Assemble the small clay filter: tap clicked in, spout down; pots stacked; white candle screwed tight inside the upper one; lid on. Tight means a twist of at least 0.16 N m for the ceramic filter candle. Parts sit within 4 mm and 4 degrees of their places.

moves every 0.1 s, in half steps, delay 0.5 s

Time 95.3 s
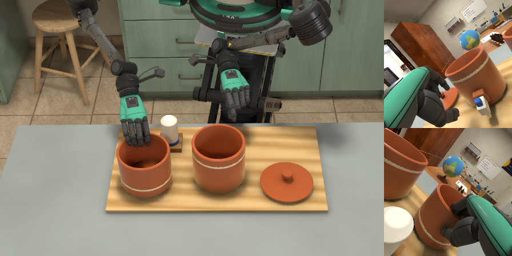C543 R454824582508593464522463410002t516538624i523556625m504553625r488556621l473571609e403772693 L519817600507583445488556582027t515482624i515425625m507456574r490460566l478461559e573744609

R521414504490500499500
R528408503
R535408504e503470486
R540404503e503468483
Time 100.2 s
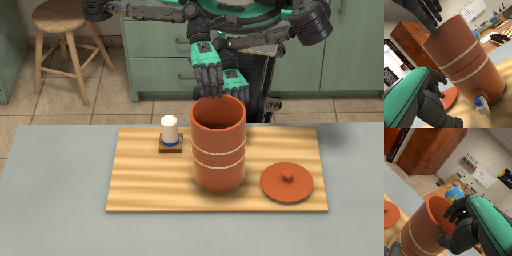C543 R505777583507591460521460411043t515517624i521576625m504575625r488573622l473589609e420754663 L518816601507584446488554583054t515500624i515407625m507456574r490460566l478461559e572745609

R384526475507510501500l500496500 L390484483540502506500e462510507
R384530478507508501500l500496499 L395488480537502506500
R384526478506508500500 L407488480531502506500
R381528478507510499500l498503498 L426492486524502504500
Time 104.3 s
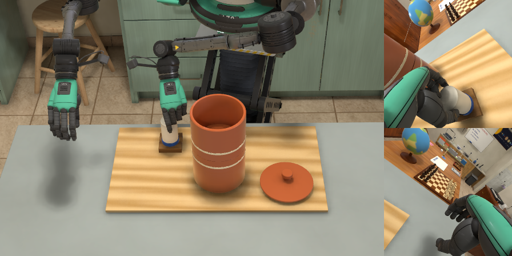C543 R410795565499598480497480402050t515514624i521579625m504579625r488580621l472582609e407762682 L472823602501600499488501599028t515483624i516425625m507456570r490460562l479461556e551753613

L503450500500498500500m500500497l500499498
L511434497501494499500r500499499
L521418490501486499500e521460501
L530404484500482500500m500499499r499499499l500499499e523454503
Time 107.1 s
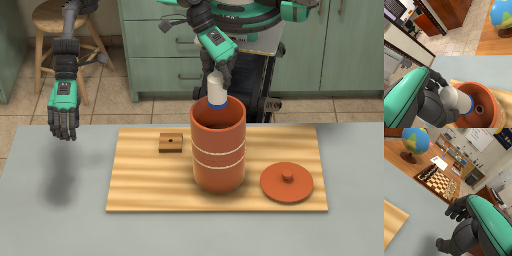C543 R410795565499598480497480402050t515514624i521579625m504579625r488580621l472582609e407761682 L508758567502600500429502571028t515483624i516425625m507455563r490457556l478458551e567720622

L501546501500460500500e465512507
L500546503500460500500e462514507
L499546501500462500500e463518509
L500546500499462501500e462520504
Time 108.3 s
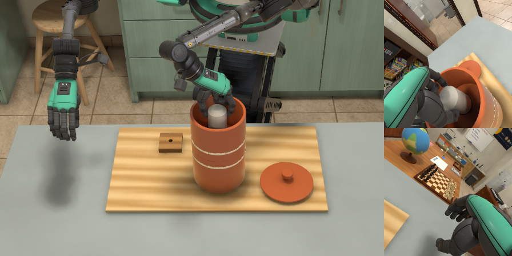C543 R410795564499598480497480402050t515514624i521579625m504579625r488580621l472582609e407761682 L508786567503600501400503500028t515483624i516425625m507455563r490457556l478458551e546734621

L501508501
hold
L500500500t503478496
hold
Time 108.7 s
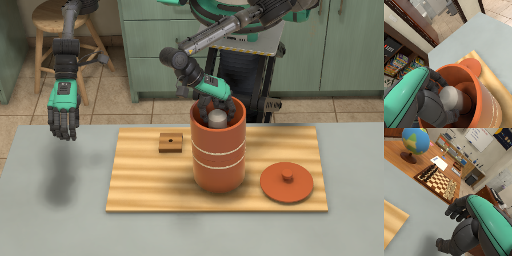C543 R410795564499598480497480402050t515514624i521579625m504579625r488580621l472582609e407761682 L508790567503600501400503499028t515483624i516425625m507455563r490457556l478458551e546736620

L500500500500504500500t503480496i502521495
L500500500499528501500t502483497i501518497e531484491
L500500500499556501500t502485497i501516497
L500500500499582501500t501486498i501515498
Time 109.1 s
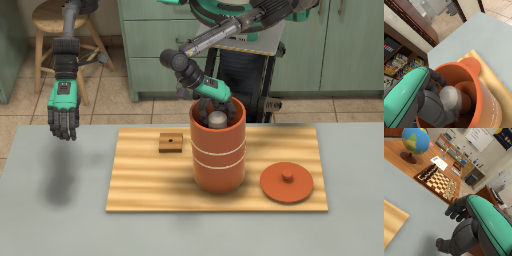C543 R410795565499598480497480402050t515514624i521579625m504579625r488580621l472582609e407761682 L508790567503600501400503499028t515483624i516424625m507455563r490457556l478458551e547737619

L500500500499600501500t501487498i502514498
L500500500500606500500t500488498i502513498
L500500500500608500500t500489498e600484490
L499500499500608500500i502512498
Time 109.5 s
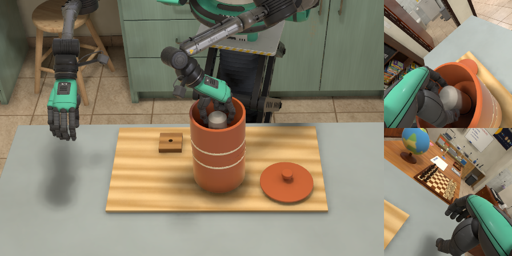C543 R410795565499598480497480402050t515514624i521579625m504579625r488580621l472582609e407761682 L508790567502600500402502520028t516483624i514424625m507455563r490457556l478458551e553733618

L499498501500608500500
L499498501500608500500t500489499i502511499e602516500
L499498501500608500500
L499498501500606500500e583536501
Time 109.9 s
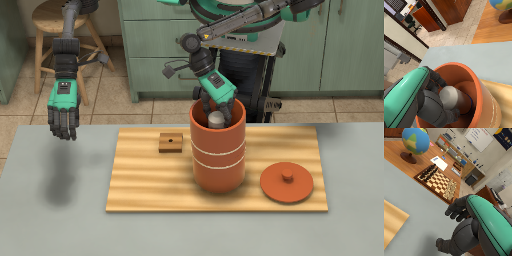C543 R410795565499598480497480402050t515514624i521579625m504579625r488580621l472582609e407761682 L508791567502600499444502583029t516483624i514424625m507455563r490457556l478458551e573726617

L500500500501604501500i502511498
L500500500501598501500t500489498
L500500500500592500500t499489498
L500500500500592500500e510570479
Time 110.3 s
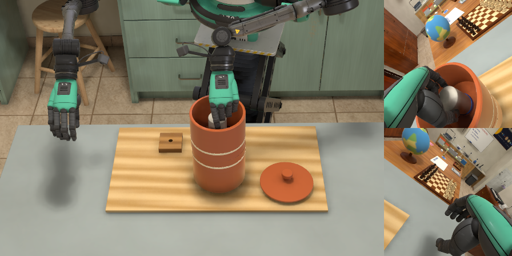C543 R410795564499598480497480402050t515514624i521579625m504579625r488580621l472582609e407761682 L508791567502600500522500598029t516484624i514424626m507455563r490457556l478458551e595729617

L503500500500596500500
L504500499500600500500
L501500499499604499500
L500500500499608499500
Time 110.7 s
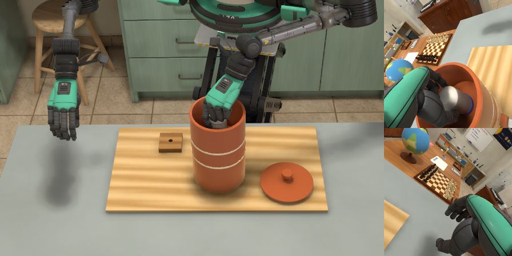C543 R410795564499598480497480402050t515514624i521579625m504579625r488580621l472582609e407761682 L507791568501600500582499557029t515484624i515425625m507455563r490457556l478458551e605740615

L501500501500610500500
L501502501501606499500e374498493
L500500500500594497500
L501498501497570497500
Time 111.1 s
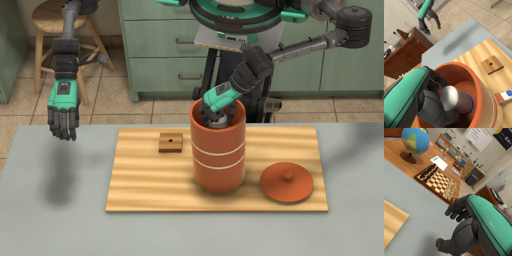C543 R410795565499598480497480402050t515514624i521579625m504579625r488580621l472582609e406762682 L507790568501600500599499487029t516483624i515424625m507455563r490457556l478458551e598752610

L500500503499536496500
L501498501499512496500
hold
hold
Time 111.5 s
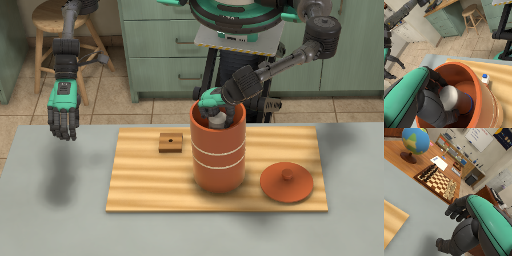C543 R410794564499598479497479402050t515514624i521579625m504579625r488580621l472582609e407761682 L507790567500600501563501422029t516483624i515424625m507455563r490457556l478458551e573754607

hold
hold
L503500500
hold
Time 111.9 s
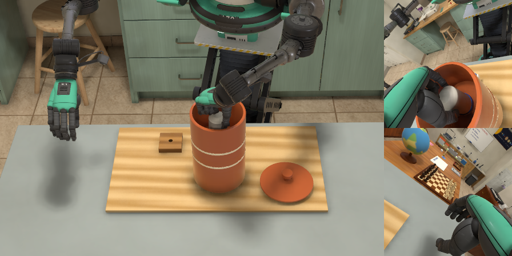C543 R410795564499598480497480402050t515514624i521579625m504579625r488580621l472582609e407762682 L508790567500600500549500413029t515483624i515424625m507455563r490457556l478458551e566753608

hold
Lt500491499i501510499
L501500499499496499500t500496500i500504500
L501500499499474499500t500501500i500499500
L501500499500446500500i500499500e583500490
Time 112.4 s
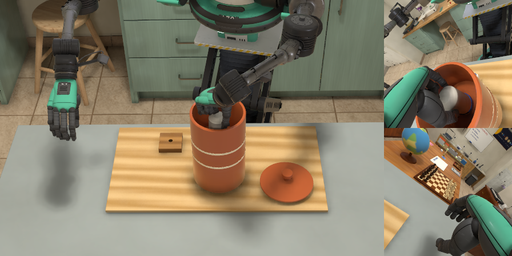C543 R410795565499598480497480402050t515514624i521579625m504579625r488580621l472582609e407762682 L508790567501600500549500413029t514483624i515424625m507455563r490457556l478458551e566753608

L501500499500420500500t500502500i500499500
L501500499499400501500t500503500i500499500
L501498501500392503500t500505500i500497500m500500501e624490517
L500496503500392503500t501504500i500496500m500501505r500501502l500501501
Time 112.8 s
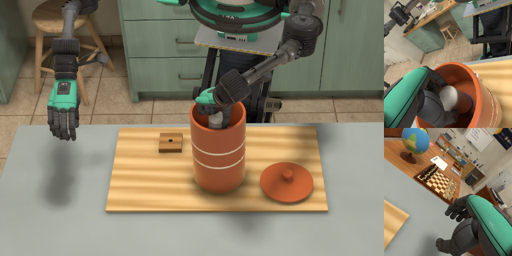C543 R410795565499598480497480402050t515514624i521579625m504579625r488580621l472582609e407762682 L508790567502600499556498417030t514484624i515423626m507455563r490457556l478458551e569754608

L500498503500394503500m500502507r500502506l501502505e579464528
L499498501500398503500i500499500m500502508r500502504l500502504
L497496503500402503500m500500506r500502506l501502504
L497498503499406501500r500501505l501501505
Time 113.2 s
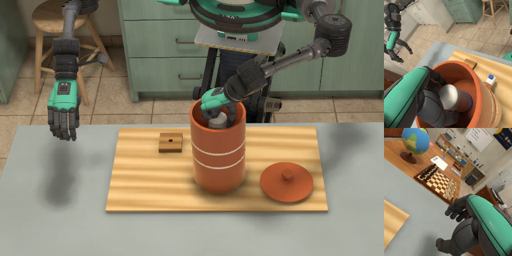C543 R410795564499598480497480402050t515514624i521579625m504579625r488580621l472582609e407761682 L508791567503600500596497472035t514487624i515420626m507455563r490457556l478458551e594753609

L499498501499404501500m500499502l501500504e484446513
L499498501500400500500
L499498501500396500500r500500501
L500498500500392500500r500500501l500500501e422456499
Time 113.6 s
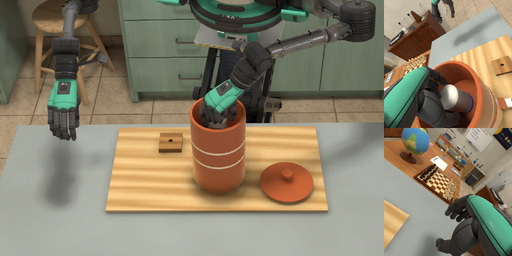C543 R410795565499598480497480402050t515514624i521579625m504579625r488580621l472582609e407761682 L508791568502600501589498546037t515489624i515417626m507457572r490459561l478461555e606744614

L500500500500390500500m500500501
L500498500500390500500
L499502501501390499500e391492499
L499502501501390499500
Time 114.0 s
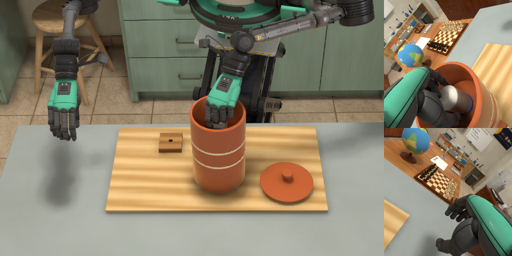C543 R410795565499598480497480402050t515514624i521579625m504579625r488580621l472582609e407762682 L508791568501600500534499594038t515489624i515417626m507456574r490460565l479461559e599734615

L500500503501390499500
L500502503503390497500e398534506
L499500504503398500500
L499500504501412499500e419532516
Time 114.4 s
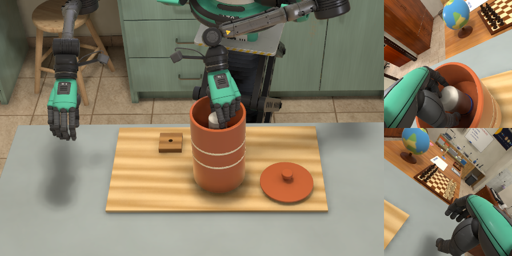C543 R410795565499598480497480402050t515514624i521579625m504579625r488580621l472582609e407761682 L508791567500600500455500589038t515489624i515417626m507456574r490460566l479461560e579729615

L500500503501436499500e435514523
L499498501500468500500
hold
hold
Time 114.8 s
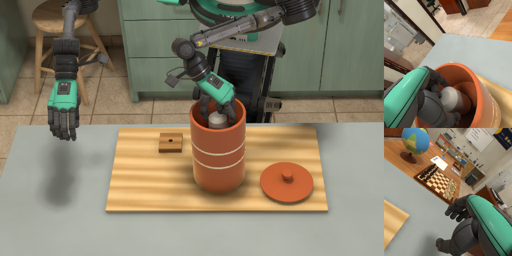C543 R410795565499598480497480402050t515514624i521579625m504579625r488580621l472582609e407761682 L508791567501600500405501530038t515489624i515417626m507456574r490460566l479461560e558735615

hold
L500498500500504500500t500495500i500505500
L499498501499506501500
L499500501499506501500t500495500i500505500
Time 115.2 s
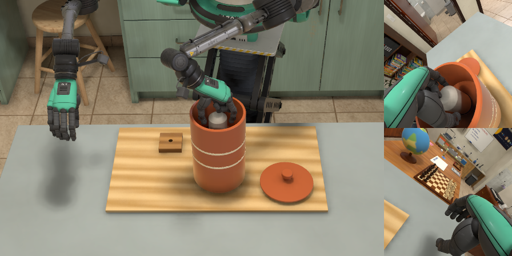C543 R410795565499598480497480402050t515514624i521579625m504579625r488580621l472582609e407761682 L508791567502600500400502500038t515489624i515417626m507456574r490460566l479461560e549738618

L501500501500508500500t500496500i500504500
L500500500501528499500t500493500i501508499m500500499r500500499l500500499
L500498500500554500500t501482497i502519496m500500497r500500497l501500497
L500498500500580500500t502471492i504530491
